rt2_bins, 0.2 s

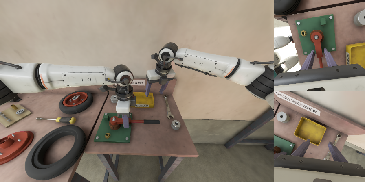R 575 -182 111, 26 3 -97, 11 -99 0, 82. L 442 -5 52, 0 0 -100, 98 -18 0, 42. Base. Camera 156 -13 454, 79 -12 -60, -15 -99 0

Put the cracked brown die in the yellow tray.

0 128 128 128 128 128 128 91 128 128 128 128 128 128 251 128 128 128
